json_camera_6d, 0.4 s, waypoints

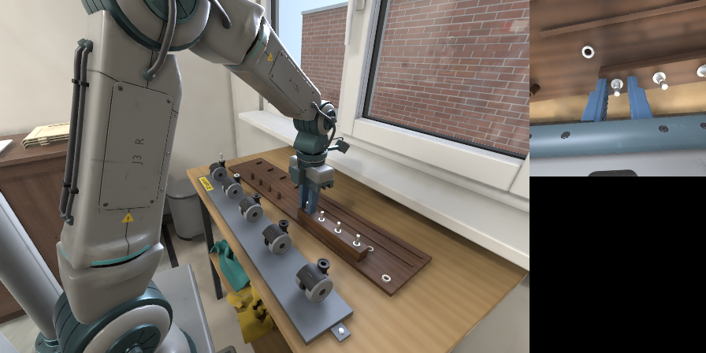R 109 73 611, 2 88 47, 49 40 -78, 22. Camera 407, -3 -88 -47
{"arm": {"position": [0.109, 0.073, 0.611], "rotation": [0.873, -0.246, 0.420, 0.487, 0.398, -0.778], "gripper": 0.022}}

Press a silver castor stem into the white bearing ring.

{"arm": {"position": [0.109, 0.073, 0.611], "rotation": [0.874, -0.246, 0.420, 0.486, 0.398, -0.778], "gripper": 0.000}}
